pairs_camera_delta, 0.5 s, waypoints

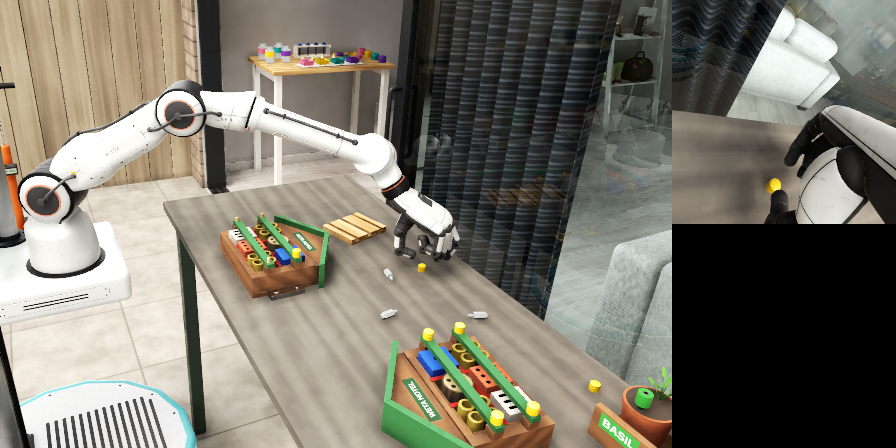R 208 86 1414, -4 90 44, 99 10 -12, 22, tips 23 36 155, 24 97 157, 9 61 105, -14 57 94, -31 56 84. Base. Camera 720, 4 -90 -44

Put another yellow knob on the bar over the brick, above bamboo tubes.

position x=-2 y=+14 z=+6 rotation rx=+0.0 ry=+0.4 rz=+0.3 grip=-8 thumb thumb_x=+1 thumb_y=+5 thumb_z=+0 index index_x=+1 index_y=-6 index_z=+0 middle middle_x=+0 middle_y=+0 middle_z=+0 ring ring_x=+0 ring_y=+0 ring_z=-1 little little_x=+0 little_y=+0 little_z=+0 | base forward=+0 left=+0 turn_left=+0.0
